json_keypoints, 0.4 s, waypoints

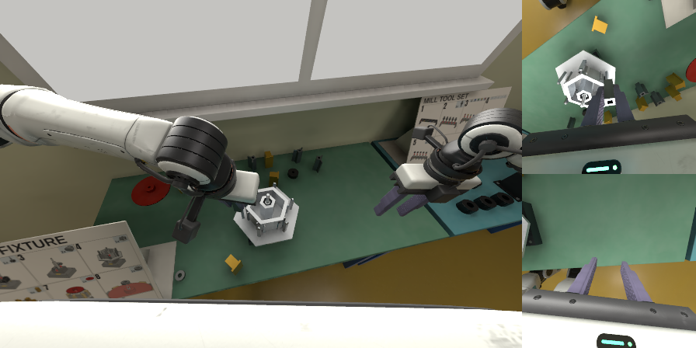R 362 -344 174, 1 0 -100, 0 -100 0, 52. L 356 68 215, 28 -4 -96, 16 99 0, 21. Base. Head 1 52. Camera 145 1 602, 62 1 -79, 2 -100 0
{"right": {"points": [361.3, -344.6, 294.0, 361.9, -308.4, 174.1, 362.1, -380.3, 174.0]}, "left": {"points": [322.8, 72.7, 330.2, 359.4, 88.0, 215.1, 353.0, 47.7, 215.0]}, "base": [0.0, 0.0, 0.000], "head": [0.016, 0.907]}

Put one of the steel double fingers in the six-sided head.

{"right": {"points": [361.2, -344.7, 294.2, 361.9, -308.4, 174.3, 362.1, -380.3, 174.1]}, "left": {"points": [280.1, 22.3, 326.8, 313.4, 22.1, 211.1, 307.3, 2.9, 211.1]}}
